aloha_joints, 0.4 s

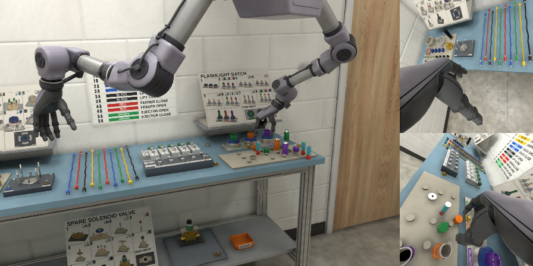R joints -31 37 94 69 -34 -54, 247 -419 957, -1 0 -100, 84 54 -1, 32, tips 15 14 124, 23 78 126, 5 44 74, -11 40 66, -27 38 59. L joints 18 27 85 26 -87 3, 492 451 1141, -37 -5 -93, -93 -7 37, 96, tips 15 12 123, 26 -105 124, 5 -106 125, -16 -106 122, -40 -102 103. Torso joints 781. Base. Camera -441 945 1402, 60 -75 -28, -79 -61 -3
[0.306, 0.469, 1.478, 0.462, -1.526, 0.046, 1.00, 0.015, 0.012, 0.123, 0.026, -0.105, 0.124, 0.005, -0.106, 0.125, -0.016, -0.106, 0.122, -0.040, -0.102, 0.103, -0.546, 0.638, 1.632, 1.197, -0.587, -0.937, 0.33, 0.015, 0.014, 0.124, 0.023, 0.078, 0.126, 0.005, 0.044, 0.074, -0.011, 0.040, 0.066, -0.027, 0.038, 0.059, 0.781, 0.000, 0.000, 0.000]

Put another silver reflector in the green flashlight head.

[0.306, 0.468, 1.478, 0.462, -1.526, 0.046, 1.00, 0.015, 0.012, 0.123, 0.026, -0.105, 0.124, 0.005, -0.106, 0.125, -0.016, -0.106, 0.122, -0.040, -0.102, 0.103, -0.516, 0.409, 1.692, 1.009, -0.763, -1.095, 0.33, 0.015, 0.014, 0.124, 0.023, 0.078, 0.126, 0.005, 0.044, 0.074, -0.011, 0.040, 0.066, -0.027, 0.038, 0.059, 0.781, 0.000, 0.000, 0.000]
